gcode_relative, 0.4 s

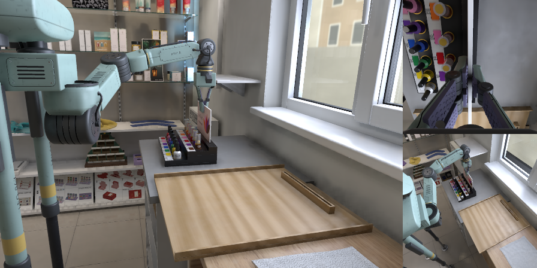R 661 402 192, 0 0 -100, 100 0 0, 4. Base. Camera 390 -801 402, 21 95 -25, 98 -21 2

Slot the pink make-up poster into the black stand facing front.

G91 G1 X0.1 Y-0.3 Z-8.5 A0.0 B0.0 C0.0 S0.0
